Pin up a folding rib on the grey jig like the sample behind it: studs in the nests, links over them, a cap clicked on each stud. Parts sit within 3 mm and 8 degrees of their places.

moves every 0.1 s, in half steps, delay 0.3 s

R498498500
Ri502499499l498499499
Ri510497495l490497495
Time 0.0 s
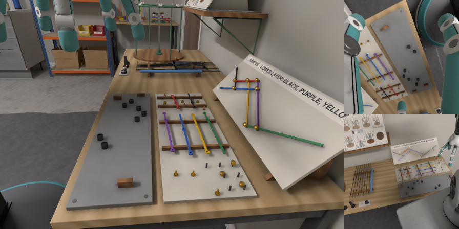C529 R465509329500600500469500595158t500410647i585472647m553573647r447573647l415472647e395376353

Ri519494490l481494490
Ri518494489l482494489
Ri517495487l483495487
hold
Ri509497492l491497492
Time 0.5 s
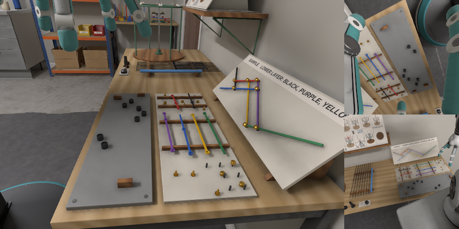C529 R465508329500600500469500595158t500410647i600467640m553573647r447573647l400467640e395376353

hold
Ri504498496l496498496
R502502498t500504500m498497500r502497500
R506506498t500507500m496494500r504494500
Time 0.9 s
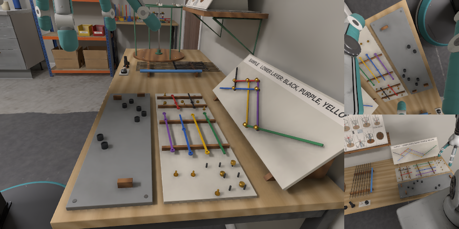C529 R465508329500600500469500595158t500410647i610464632m553573647r447573647l390464632e395376353

R514514496500502500500t500510500m494492500r506492500
R522522494500504500500t500510500m494492500r506492500
R530530492500506500500t500508500m494492500r506492500
R536536490500506500500t500506500m494492500r506492500
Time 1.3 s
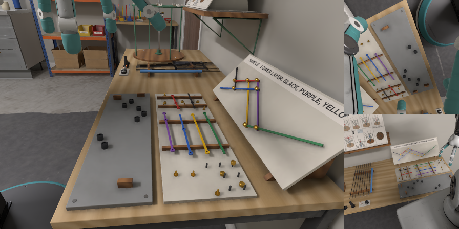C529 R466510329500600500469500595152t500416647i612463630m549568647r451568647l388463630e396377353

R540542490500506498500t500505500m494491500r506491500
R544546490500506498500t500506500m494491500r506491500
R550550488500506500500t500507500m494491500r506491500
R554552486500508500500t500507500m493491500r507491500
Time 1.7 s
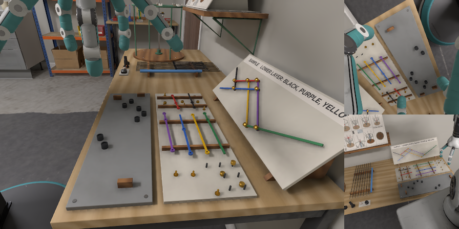C529 R474517327500600500473500596128t500427647i612463629m542558647r458558647l388463629e405381350

R554554486500508498500t500508500m493491500r507491500
R554554486500508498500t500508500m493491500r507491500
R554554486500508498500t500508500m493491500r507491500
R554554488500508498500t500508500m493491500r507491500
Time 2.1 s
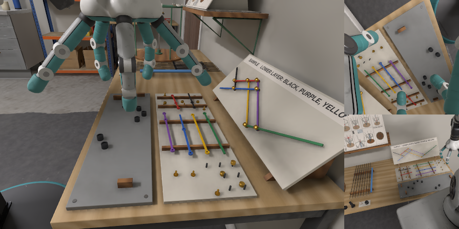C529 R485528325499600500479500598104t500435647i612463629m534547647r466547647l388463629e418389346

R552554488498508498500t500509500m493491500r507491500
R550552488498508498500t500510500m493490500r507490500
R550548488500508500500t500510500m493490500r507490500
R548546488500508500500t500510499m493490499r507490499
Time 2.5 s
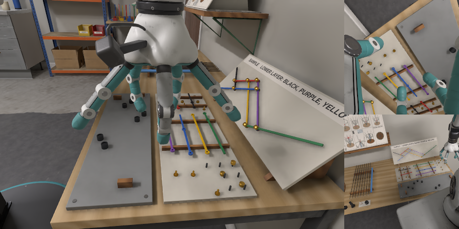C529 R497541322500600500485499599079t500445647i612463629m526536647r474536647l388463629e431401343

R544544488500508498500t500511499m493491499r507491499
R542542490500506498500t500511500m493491500r507491500
R538538490500506498500t500511500m493491500r507491500
R534534492500506498500t500511500m494491500r506491500
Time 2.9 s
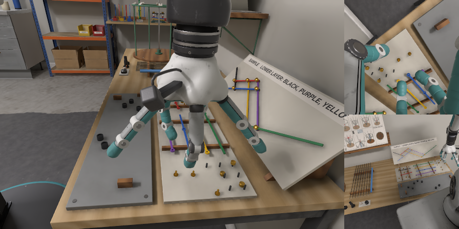C529 R509552319499600500491500600051t500458647i612463629m517524647r483524647l388463629e440414340

R530530492t500511500m497495499r503495499
R528528494498504498500t500511500m498496499r502496499
R524524494498504498500t500511500
R520520496500504500500t500503498m497496498r503496498
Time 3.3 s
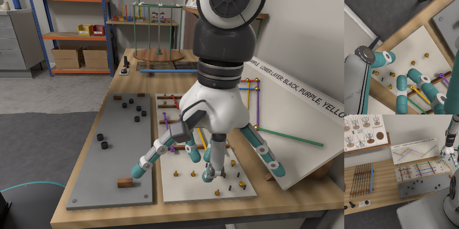C529 R517560317500600501495499600025t500473647i612463629m510514647r490514647l388463629e446426339

R516516496t500511493i496502503m492489494r508489494l504502504
R512512498500502500500t500502501i501500500m500500501r500500501l499500500
R510508498500502498500t500504499i500501500m498498499r502498499l501500501
R508506498t500511494i497501503m493493494r507493494l502501502
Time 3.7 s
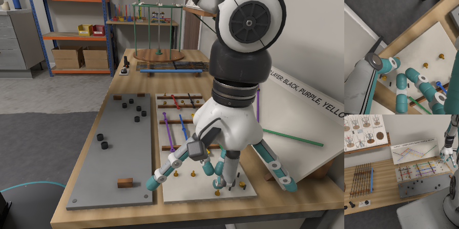C529 R523566316499600500498500600012t500483645i612463630m508510645r492510645l388463630e449435338

R504504498t500499501i502499499m501503501r499503501l499500499
R502502500t500499501i501500500m498500500r502500500l499500499
Rt500498501i494502505m498501500r502501500l504501503
Rt500497503i501500499m501504502r499504502l497499497
